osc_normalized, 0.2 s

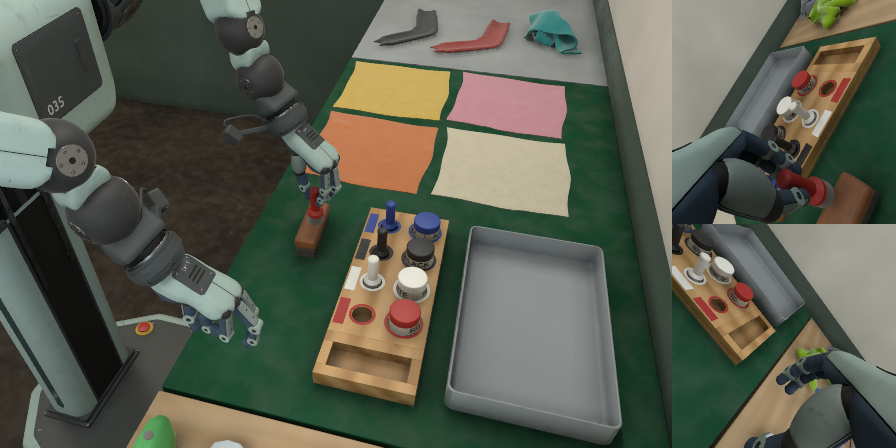R 463 -246 140, -1 0 -100, 100 3 -1, 55, tips 12 5 104, 20 73 105, 5 74 105, -8 34 55. L 482 59 114, -1 0 -100, -97 23 1, 10, tips 13 -28 105, 20 -51 106, 5 -49 105, -8 -36 48. Base. Camera 717 -619 681, -21 72 -66, 96 28 -1

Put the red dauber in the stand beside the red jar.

[0.000, 0.000, 0.000, 0.000, 0.000, 0.000, -0.38, 0.000, 0.000, 0.000, 0.000, 0.000, 0.000, 0.000, 0.000, 0.000, 0.000, 0.000, 0.000, 0.120, -0.228, -0.001, 0.001, 0.004, -0.066, 1.00, 0.000, 0.000, 0.000, 0.000, 0.000, 0.000, 0.000, 0.000, 0.000, 0.000, 0.000, 0.000, 0.000, 0.000, 0.000]
